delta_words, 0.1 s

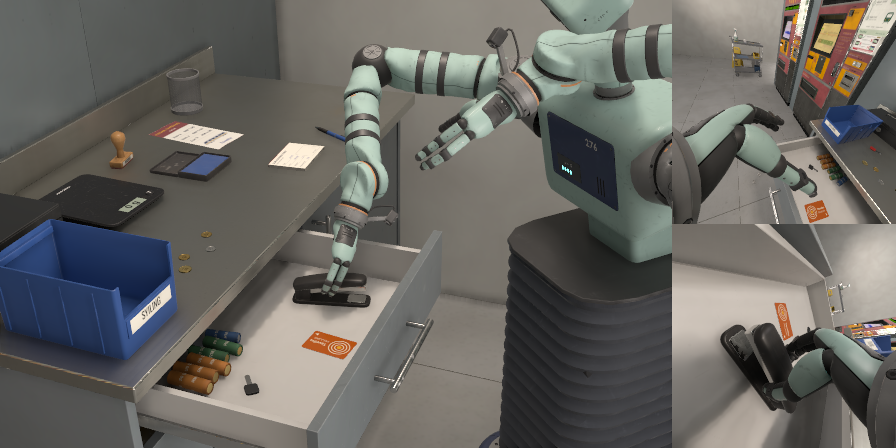R -37 847 1345, -36 93 5, -14 0 -99, 40, tips 13 14 104, 18 66 105, 4 67 105. L 123 463 1097, -72 60 35, 39 -8 92, 81, tips 13 10 103, 18 -89 104, 3 -89 105. Camera 889, -2 47 88, 100 4 0

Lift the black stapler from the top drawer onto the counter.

R left 2 down 2 tipaway 0 open 1t500498500i500500500m500499500 L right 0
